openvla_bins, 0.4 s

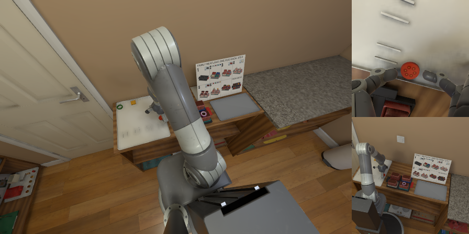R -111 -1 920, 0 55 84, -53 -71 46, 51, tips 0 -39 161, 30 125 157, 0 36 163, -30 123 159. Base. Camera 789, 0 -55 -84

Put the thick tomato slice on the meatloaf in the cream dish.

128 132 134 128 128 128 86 128 128 128 128 128 128 128 128 128 128 128 128 128 128 128
